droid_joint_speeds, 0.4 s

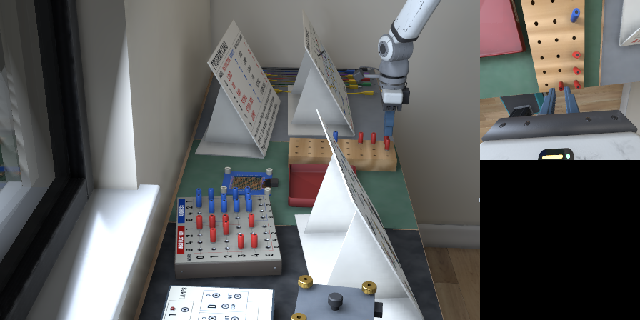R joints 65 43 103 0 33 -59, 285 -488 94, 0 0 -100, -12 -99 0, 18. Torso joints 512. Base. Camera 703 1344 880, -1 -90 -43, -100 2 0

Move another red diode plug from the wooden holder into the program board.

[0.01, 0.02, 0.00, 0.00, -0.01, -0.01, 0.84, 0.000, 0.000, 0.000, 0.000]
